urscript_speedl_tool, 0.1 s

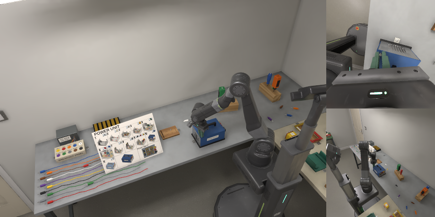R 162 1355 1193, 8 99 -8, -61 12 78, 8. Base. Camera 1470, -5 67 74, 100 8 0

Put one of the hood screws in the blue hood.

speedl(in_tool([-0.001, 0.000, 0.000, 0.01, 0.05, 0.39]), a=5)
rq_move(255)
set_base([0.000, 0.000, 0.00])
